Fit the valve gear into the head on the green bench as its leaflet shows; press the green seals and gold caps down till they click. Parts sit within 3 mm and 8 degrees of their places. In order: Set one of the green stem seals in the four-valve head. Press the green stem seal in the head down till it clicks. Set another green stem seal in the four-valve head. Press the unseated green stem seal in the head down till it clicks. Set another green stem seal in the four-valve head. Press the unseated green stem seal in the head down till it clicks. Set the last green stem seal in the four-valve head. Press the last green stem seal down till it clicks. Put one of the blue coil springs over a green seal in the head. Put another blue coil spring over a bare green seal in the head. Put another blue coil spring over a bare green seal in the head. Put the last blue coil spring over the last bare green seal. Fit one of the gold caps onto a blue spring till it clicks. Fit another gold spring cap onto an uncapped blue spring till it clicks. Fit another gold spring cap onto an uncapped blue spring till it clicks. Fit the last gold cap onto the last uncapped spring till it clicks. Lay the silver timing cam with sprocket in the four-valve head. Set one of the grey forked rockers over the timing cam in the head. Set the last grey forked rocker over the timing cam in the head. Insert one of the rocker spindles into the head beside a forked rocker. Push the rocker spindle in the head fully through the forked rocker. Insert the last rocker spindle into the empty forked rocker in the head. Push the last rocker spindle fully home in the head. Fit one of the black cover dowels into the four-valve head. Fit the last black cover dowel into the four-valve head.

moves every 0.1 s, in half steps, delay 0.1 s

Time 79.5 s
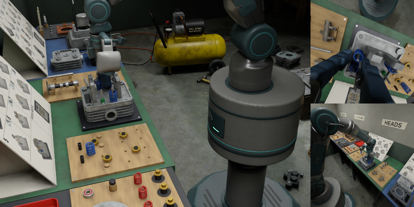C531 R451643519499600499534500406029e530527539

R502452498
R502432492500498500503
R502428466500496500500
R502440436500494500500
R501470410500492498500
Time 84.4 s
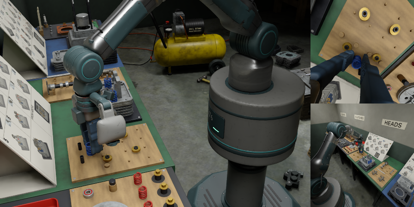C531 R451656450500600500559500419023e518549504

hold
hold
hold
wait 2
R502474506
R501448514500502500500
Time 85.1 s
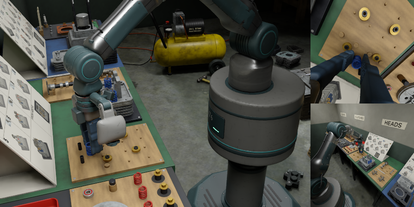C531 R451656450499600500559500419023e518549504

R504428540498510500500
R508428569500518500500
R509434591500524500500
R508444601500530500500
R508450605500532500500
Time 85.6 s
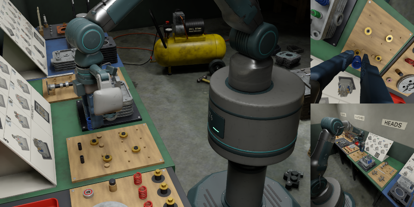C531 R452641463499600499549500413023e524538514

R510452603502532500500
R510456601502528500500
R509462593502524500500
R506476568502514498500
R504492542502506498500
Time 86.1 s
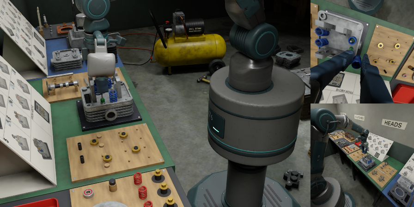C531 R453629489499600499524499403023e533528529

R503500520
hold
hold
hold
hold
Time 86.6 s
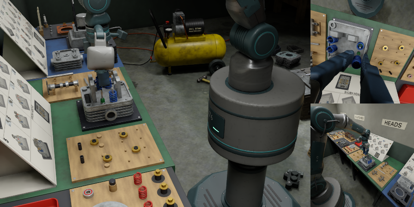C531 R454629495500600500522500402023e534527531

hold
hold
R502498500
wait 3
R502508500498502502500
R502520502496502502500
R502534502
R502542502
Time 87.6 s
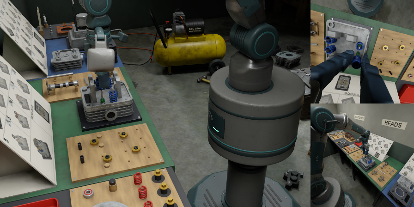C531 R454631495499600499521499402023e534527531

R502538500
R502528502
R502520502
R502516502
R502512500
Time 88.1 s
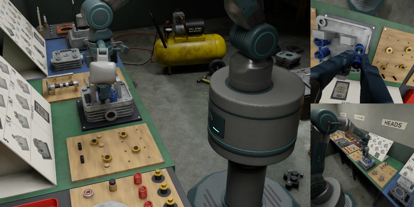C531 R454640495499600498521498402023e530529530

R502508500500500500510
R502504500500500500506
hold
R502498502
hold
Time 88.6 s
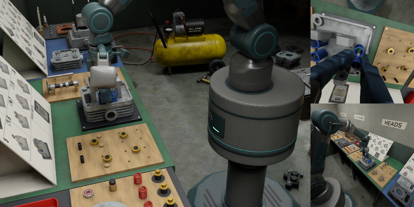C531 R454643495499600498521498402033e529529529

hold
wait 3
R502486500
R502472498
R502446496
R500428492
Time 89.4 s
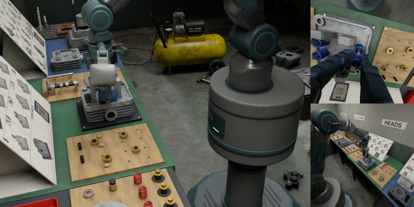C531 R454640494499600498521498402029e530529530

R492436466496496498500
R486462433494494498500
R479508413492490498500
R479540407488488497500
R479558407486488497500
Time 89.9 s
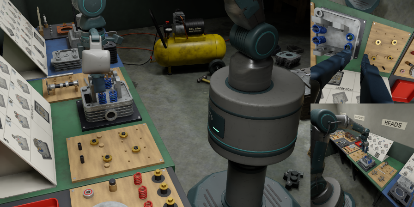C531 R451630482500600495525495403029e530530526

R479562411488490497500
R484570423490490497500
R487574441490492497500
R494564468
R497546488
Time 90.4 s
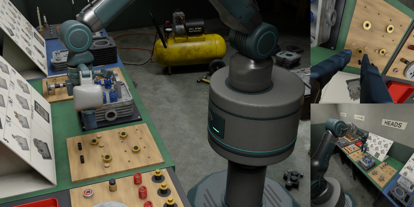C531 R446647460505599486534485407029e517543515

R500522498
hold
hold
R502498504
R502500504
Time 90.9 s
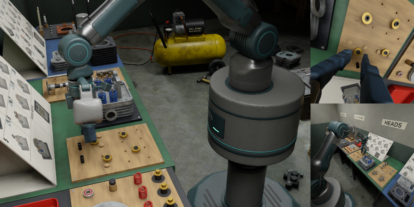C531 R446654458505599485534484407029e515546513

R502512502
R502524500
R502528500
R502520502
R502508502
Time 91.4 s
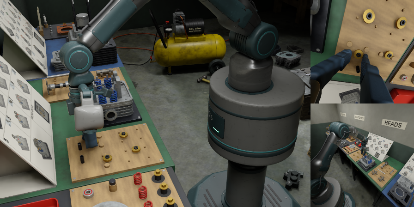C531 R446659458505599485534484407029e514547512

hold
hold
R502500502500500500487
hold
hold
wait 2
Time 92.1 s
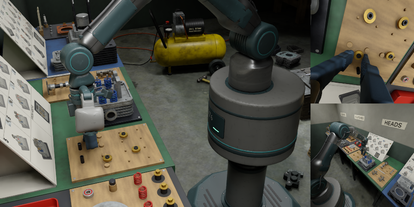C531 R446660459505599486534485407023e513548512

hold
hold
R502498502500500500490
hold
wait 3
R502476502
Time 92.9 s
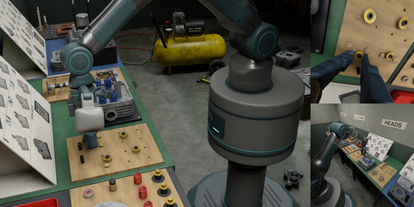C531 R446660459505599486534485407023e513548512

R502450502
R502418506
R501402512
R503394524
R504400536
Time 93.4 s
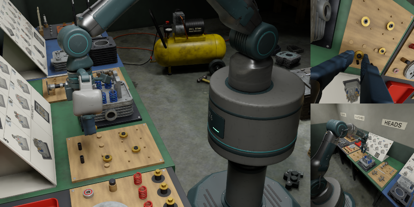C531 R446645460505599485534485407022e518542515

R507422562
R509448585
R510470601500500500500
R512484607
R512492609
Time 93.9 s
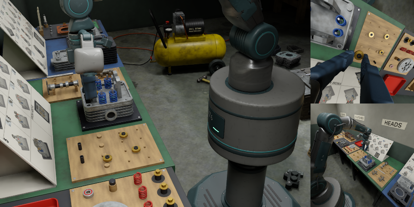C531 R447628477504599485534484407022e526532526

R512492609
R512492609
R512494607
R510506601
R509518587
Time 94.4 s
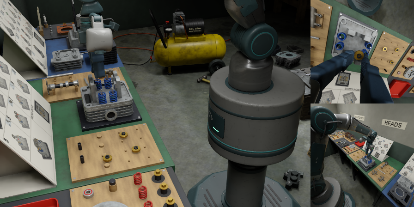C531 R450626506504599485534484407022e532526539

R507526556
R505528524
R504520506
hold
hold
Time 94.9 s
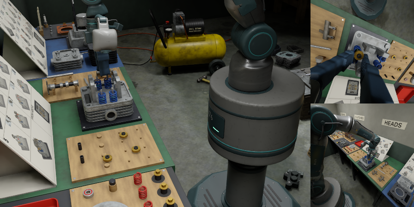C531 R451632519505599485534485407022e532526543

hold
R500500498498500500500
R500504498496500500500
R502506500496500500500
R502508500496500500500
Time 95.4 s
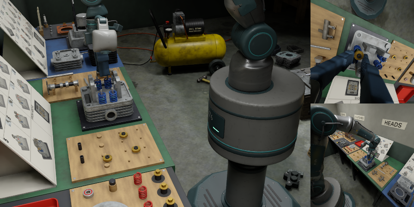C531 R450633519505599484534483407022e531526543

R502512500
R502516500
R502522498
R502524498
R502526500
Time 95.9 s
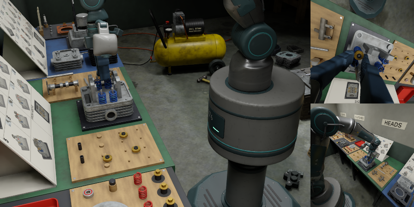C531 R451637519505598482534482408023e530527543

R502528500
R502530498
R502528498
R502518498
R502506498
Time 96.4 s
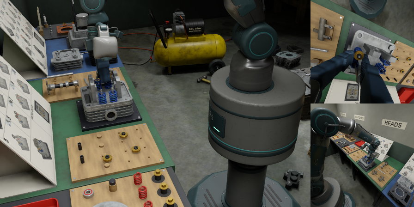C531 R451638519505599484534483407022e528528543

R502498498
R502492498
R502490498
hold
hold
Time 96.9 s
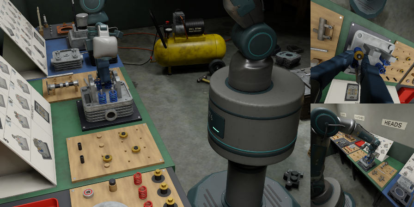C531 R451638519505598483534482408023e529527543

R502490500500500502510
R502490500500500500506
R502490500500500500500
hold
R502492498
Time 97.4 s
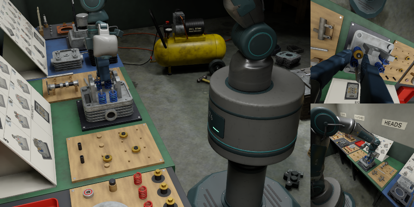C531 R451637519505598483534482408029e530527543

R502478496
R504454492500498502500
R509430484
R520428463500496500500
R534452432502490500500
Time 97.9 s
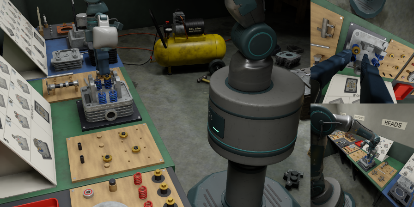C531 R451628517504598483535482408029e534525543

R543484408502486500500
R548506398500484498500
R548516398500482498500
R548518398500480500500
R550518401500480500500
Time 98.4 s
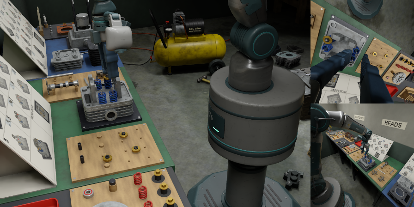C531 R462624494507599485546484413029e539523536

R550518401500480500500
R548520400500480500500
R548520400498480500500
R543532406498482500500
R539552416498484500500
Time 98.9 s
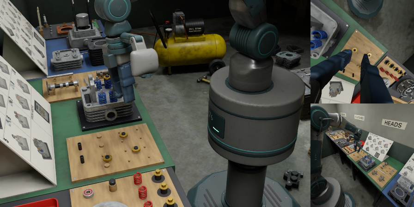C531 R475630467509599488561485422029e540525525

R529572438498488500500
R518586463498492500500
R509582484498496500500
R504562494
R502534500
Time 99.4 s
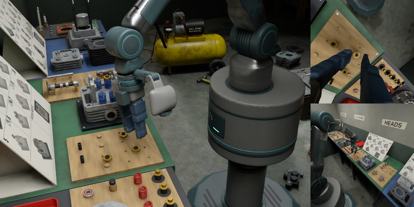C531 R482649453510599489569485429029e535532513

R502512504500500500500
hold
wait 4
R500496502
hold
hold
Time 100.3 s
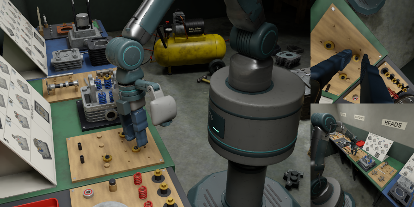C531 R482654452510599489569485429029e533534512

hold
R504512502
R504526502
R504530502
R502520502
R502510502
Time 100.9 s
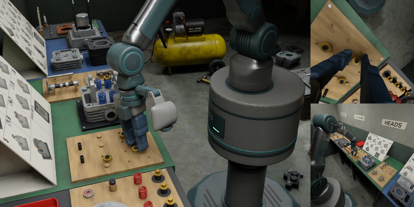C531 R482658452510599489569485429029e531535510

hold
hold
R502500502498500500487
hold
hold
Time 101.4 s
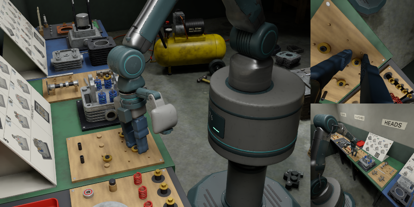C531 R482660453510599488569485429024e531536510

hold
hold
hold
R500474504500500500490
R497448512
R484430537500506500500
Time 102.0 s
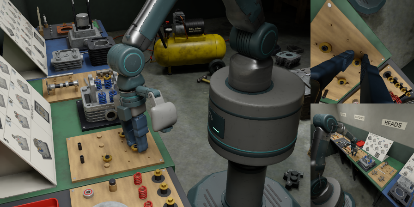C531 R482657453510599488569485429023e531535510

R471428562500514500500
R459434582500518498500
R455444592502520498500
R453452596502524500500
R453452596502526502500
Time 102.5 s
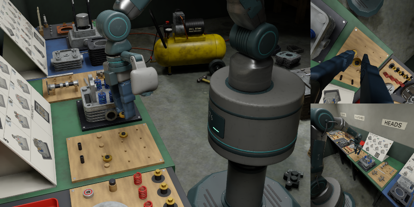C531 R472640471509599487558484420022e535528523

R453452596502528502500
R453452596502528500500
R453452594500526500500
R453452594500526500500
R453454596502524500500
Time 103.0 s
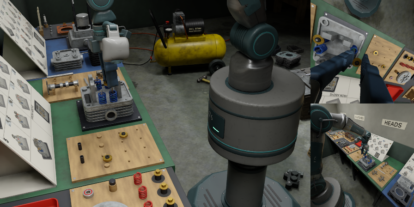C531 R459628496505599484536484408022e537525535

R453464594502520500500
R459498582502516500500
R466534564502512500500
R480548537
R495542514502502502500
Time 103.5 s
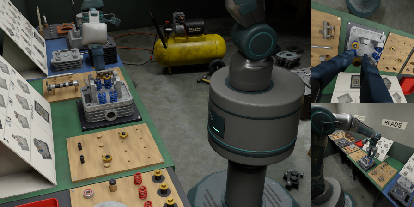C531 R447628517504599484521484404022e532526542

R502522502
hold
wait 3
R504498498
hold
R502498498
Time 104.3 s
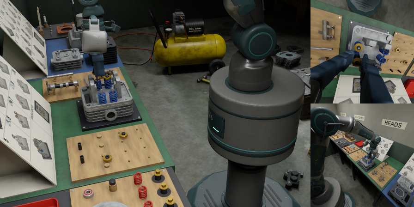C531 R447632518502599485521485403022e530527543

hold
hold
hold
R502502500498500500500
R502508502496500502500
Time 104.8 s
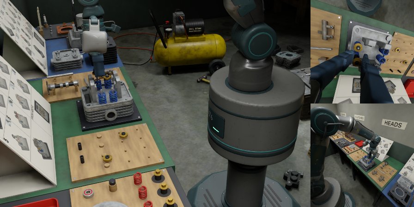C531 R447632517502599485521485403022e530527542

R502514502
R502516502
R502522500
R502528500
R502528500
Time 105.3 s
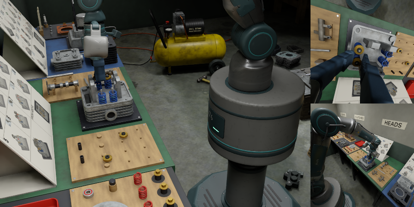C531 R447637518502599483521483404022e529528543

R502530500
R502530498
hold
R504518498
R504508498
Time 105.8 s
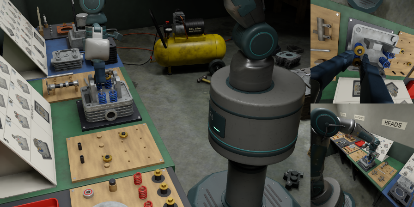C531 R447638518500599484521484404022e528528542

R504498498
R504492498
hold
hold
R502492498498500500510
R502492498498500500506
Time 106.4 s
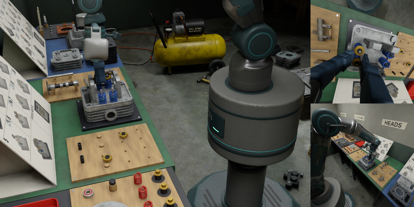C531 R447638518502599484521484404023e528528543

hold
hold
R502494500
R502486500502500502500
R504472496502500504500
